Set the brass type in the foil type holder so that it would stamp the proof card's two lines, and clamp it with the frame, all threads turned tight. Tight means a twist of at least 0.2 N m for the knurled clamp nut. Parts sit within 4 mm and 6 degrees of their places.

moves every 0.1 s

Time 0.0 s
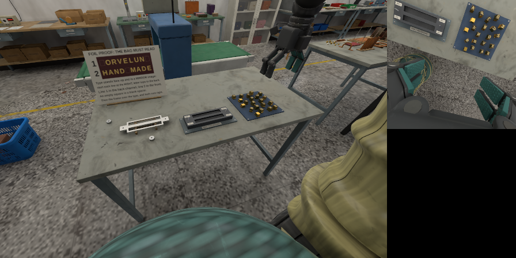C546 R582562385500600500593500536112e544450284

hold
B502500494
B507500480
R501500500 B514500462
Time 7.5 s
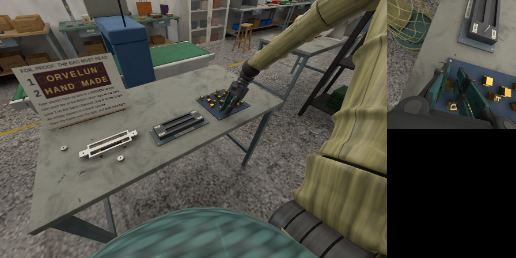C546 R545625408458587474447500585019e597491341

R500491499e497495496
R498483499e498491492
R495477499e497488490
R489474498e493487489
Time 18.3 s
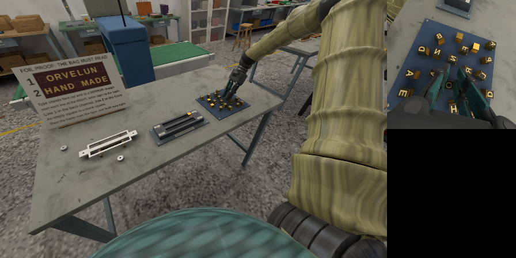C546 R553624444458587473445500584019e590509359

R499483499
R496476497
R491474493
R479475485
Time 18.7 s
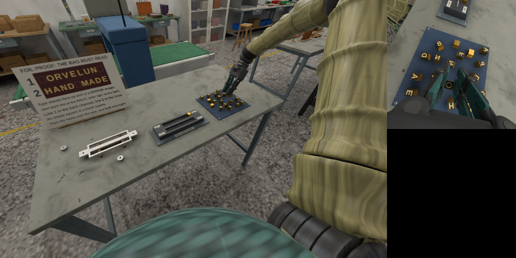C546 R551616442458587473445500584019e590504355

R467479477e487473484
R457486469e483472484
R450493464e483475485
R446498460e481477486
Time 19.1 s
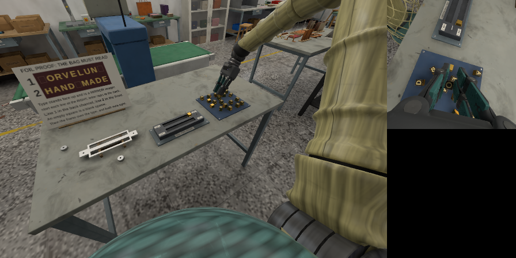C546 R534610430458587473445500584019e584493349

R443499459e479478487
R441499458e477479487
R442499457e476482488
R445501459e477485490
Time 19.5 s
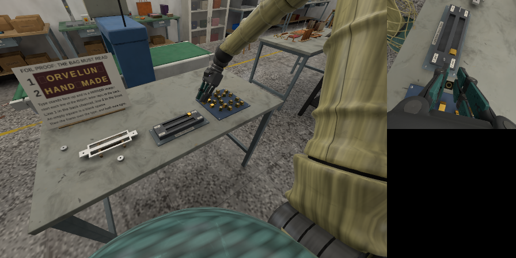C546 R509610412459587473445500584019e573483343

R449501463e477488492
R456504469e479491495
R464506475
R477506484
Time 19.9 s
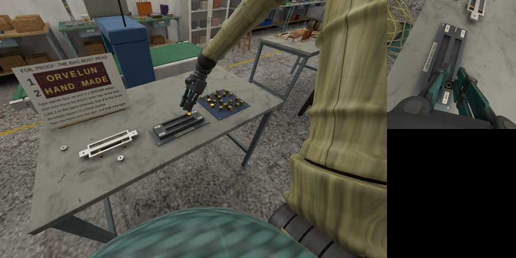C546 R490612398459587473445500584019e564479341

R489506492
hold
hold
hold
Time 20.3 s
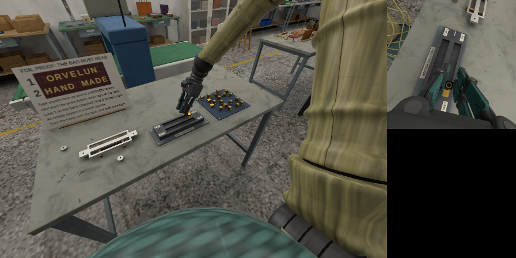C546 R487613396458587473445500584019e563480341

hold
hold
R501500500
R502501500501501500500
R502503500
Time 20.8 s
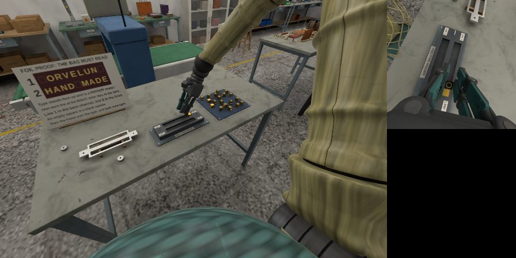C546 R488614396458587474446499584019e563480341

R501504500
R500505500
R499505500
R499505499
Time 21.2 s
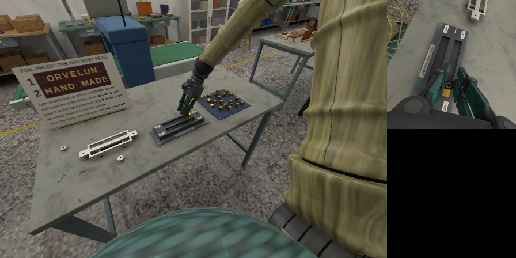C546 R488616396458587474446499584019e563481342

R500505499
R500505500
R500505500
R500506500
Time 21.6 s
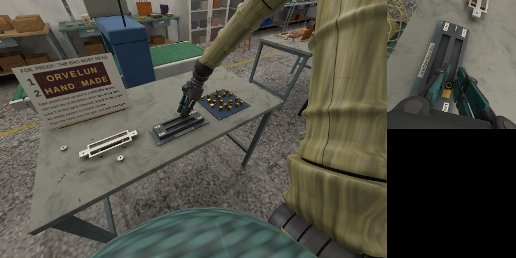C546 R488619396458587474446499584019e563482344

R500506500
R501504500
R501503501
hold
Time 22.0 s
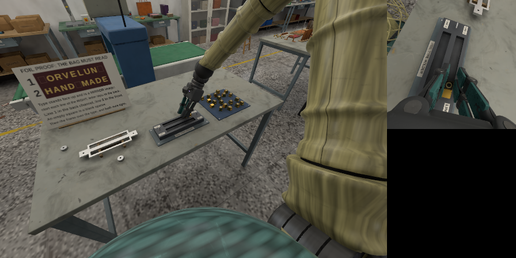C546 R488621396458587474446499584019e563483345

R500501500
hold
hold
R500500500
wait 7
R500500500500500500510
R500500500500500500506
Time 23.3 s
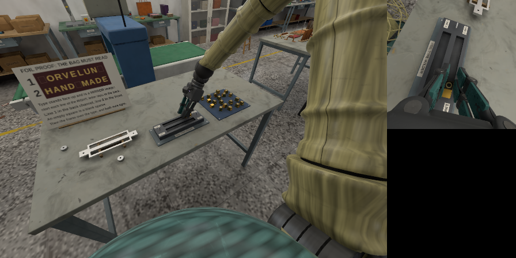C546 R488621396458587474446499584020e563483345

hold
hold
hold
hold
hold
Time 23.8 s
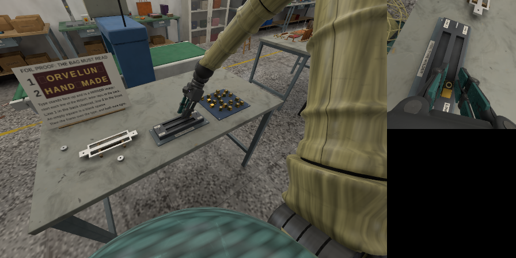C546 R488621396458587474446499584025e563483345

Re514506504
Re528512507
Re532516508
Re531517508
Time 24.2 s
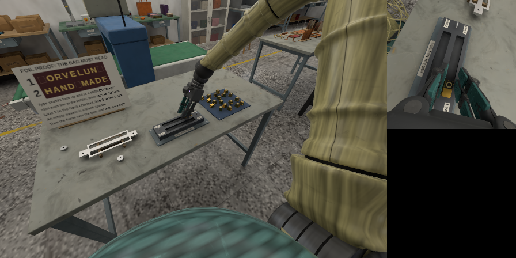C546 R488620396458587474446499584025e572487347

Re530518509
Re529519509
Re529520508
Re528522507
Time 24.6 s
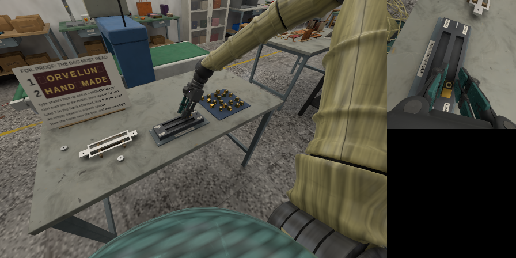C546 R488621396458587474446499584025e585496351

Re527523507
Re527524507
Re526525508
Re525527508
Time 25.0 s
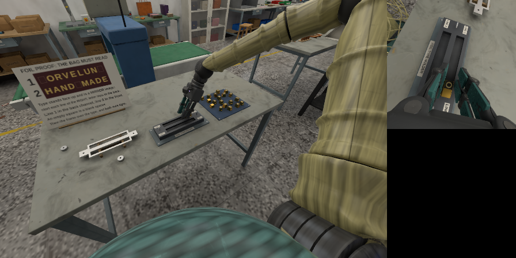C546 R488621396458587474446500584025e596506354

Re524528507
Re523529506
R500498500e518524505
R500495500e510511501
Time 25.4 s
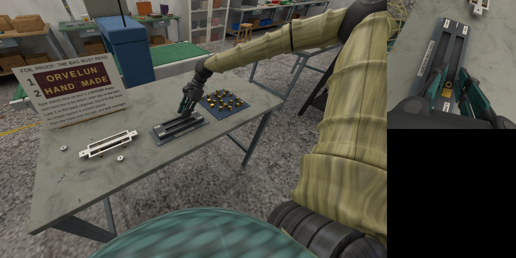C546 R488620396458587473446500584025e606517356

R500491500500501500500
R501488501500504500500
R504487505500510500500
R509488511500518500500
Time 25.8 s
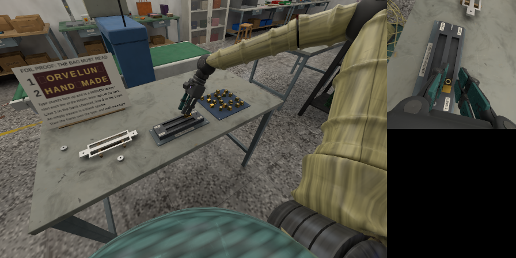C546 R490615398455587478455500590025e608515354

R513490516500526500500
R516494520500533500500
R519498523500538500500
R521500526500541500500
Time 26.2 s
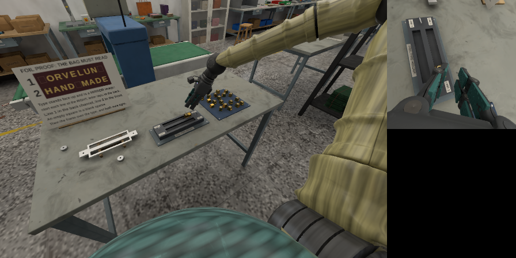C546 R497613407450587502505500600025e610504345

R523500526501543500500
R523499525501542499500
R523498524501541499500e442450480
R523499523501539499500e438459483
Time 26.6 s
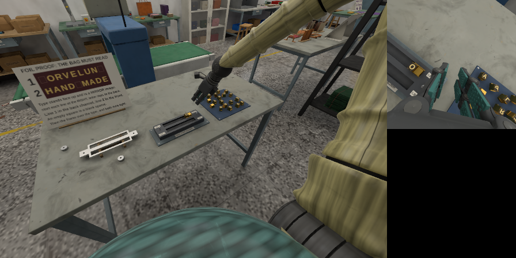C546 R508613419461587531562500578025e593484336

R522500521500536500500e428464485
R521500521500535499500e418469487
R520499520501535499500e413476488
R521499519501535499500e412484490
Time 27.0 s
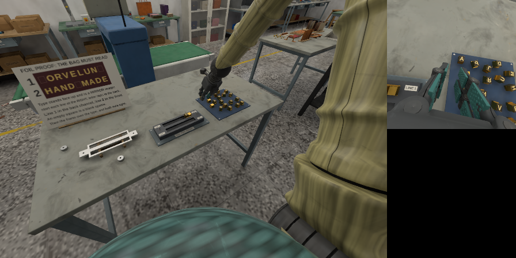C546 R518613427481586547593501536025e563471331

R522500519500536499500e415493493
R524500520500539499500e416502496
R526500521500542499500e417511499
R526500521500543499500e423519503
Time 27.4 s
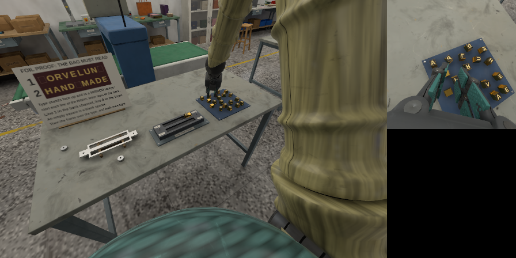C546 R529613436510587549598501478025e531471329

R527500521500544499500e432526509
R526502520500543499500e444530514
R523504518500540499500e456532518
R519507515500534499500
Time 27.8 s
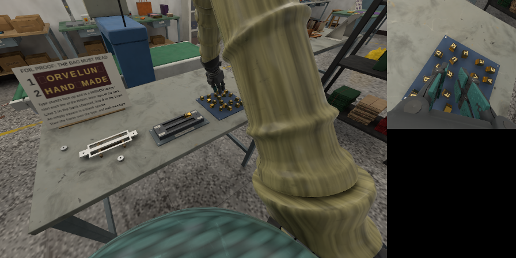C546 R540614445536587534568501426025e509482334

R516510512500529499500
R511511508500521499500
R506510504500512499500
R503507501500505499500
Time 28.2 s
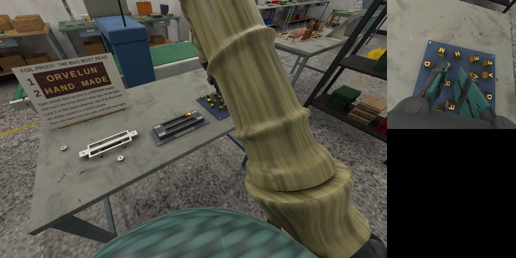C546 R544618448544587523545500411025e502493341

hold
hold
hold
R499503500
R500507501499500500500
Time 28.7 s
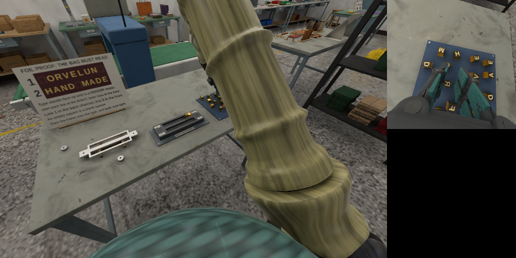C546 R544619448545587523545500411025e501494342

R500511501
R500512500
R499509499
R499506499
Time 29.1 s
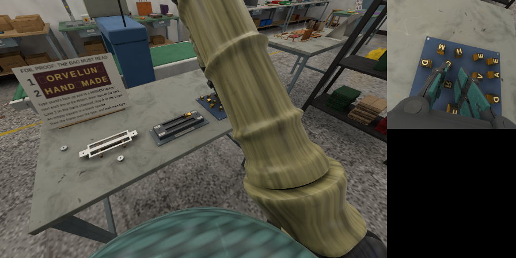C546 R544624448545587522545499411025e500497344

hold
hold
R500500500500500500475
hold
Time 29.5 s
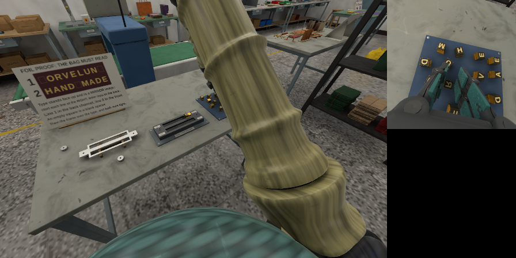C546 R544625448545587522545499411024e500497345

hold
hold
hold
hold
R500492500
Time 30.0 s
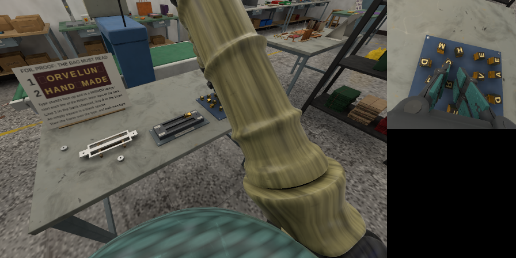C546 R544625448545587522545499411019e500497345

R500483499
R498476498500497500500
R495474496500493500500
R490475493500485500500e513473480
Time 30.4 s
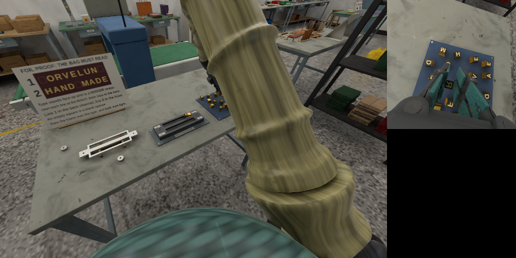C546 R542615447543587526552499415019e501491340

R485479489500477500500e519468476
R480487485500470500500
R476494483500465501500
R473499481500461501500
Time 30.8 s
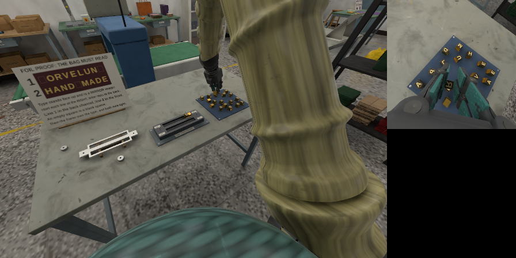C546 R533610440527587542585499448019e511478330

R471500478500457501500
R470500476500456500500
R470499476499456500500
R471500477499459501500
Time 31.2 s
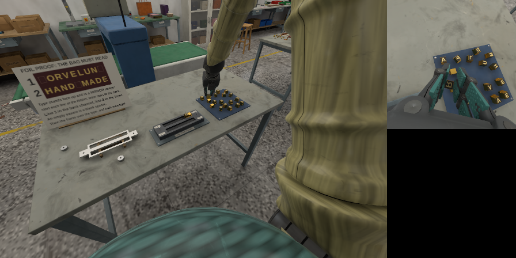C546 R520610430497587550599498510019e535468326

R474500479499462501500e588500507
R476500480499463501500e587510510
R476500478499463501500e588519513
R476500478499463501500e586528515
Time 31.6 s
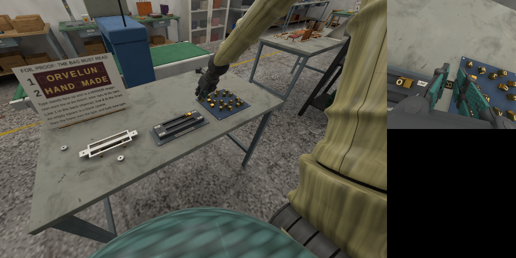C546 R509610421471587540580499561019e569471329

R476501477499462501500e579535518
R475501476499461501500e569540519
R474500475499459501500e560545522
R474500473499458501500
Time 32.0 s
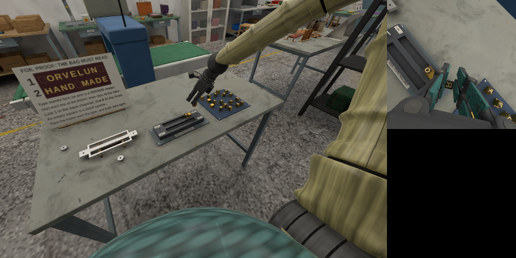C546 R498610410453587516532499595019e596486336

R475501472499457501500
R477502473499458501500
R479502475499461500500
R481504478499466500500
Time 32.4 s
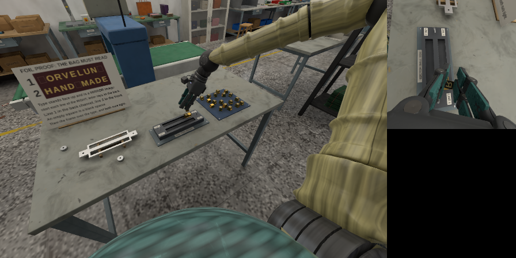C546 R488610398453587487473499596019e608506348

R483506481499470501500
R489507487499479501500
R494507492499489500500
R498504496500495500500
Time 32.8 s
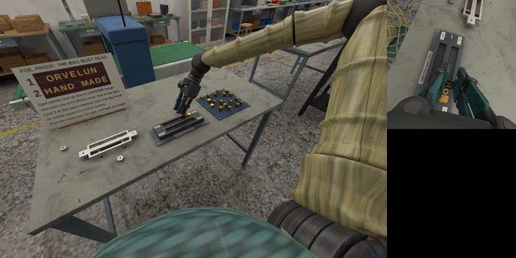C546 R484613393457587474448500586019e605513355

hold
R500500500
hold
hold
R499501500
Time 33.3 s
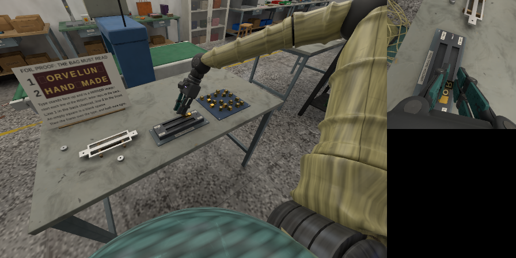C546 R484614393457587474447500585019e605514355

R500503500500500499500
R500505500
R500505499
R500506499
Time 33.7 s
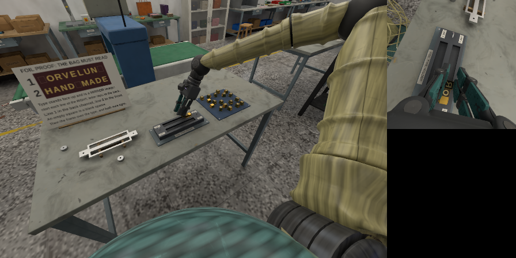C546 R484616393458587474447500585019e604514356

R500506500
R500505500
R500505499
R499505499
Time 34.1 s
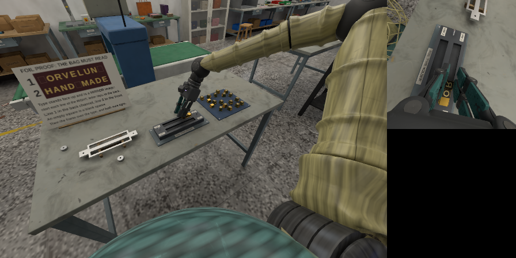C546 R484618393458587474447500585019e604515357

R499505500
R500505501
R501504501
R502503501
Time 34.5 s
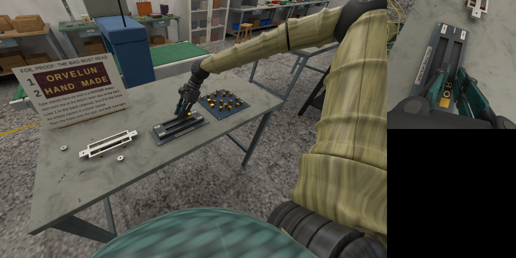C546 R484620394458587474447500585019e603516357

hold
hold
hold
R500500500
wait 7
R500500500500500500510
R500500500500500500506
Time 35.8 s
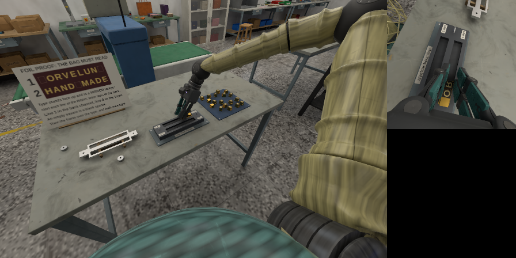C546 R485620394458587474447500585025e604516357

hold
hold
hold
hold
R499496500
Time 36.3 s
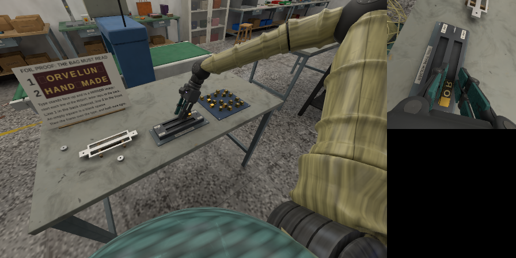C546 R485620394458587474447500585025e604516357

R500492500
R503489501
R509488504
R521488512500501500500
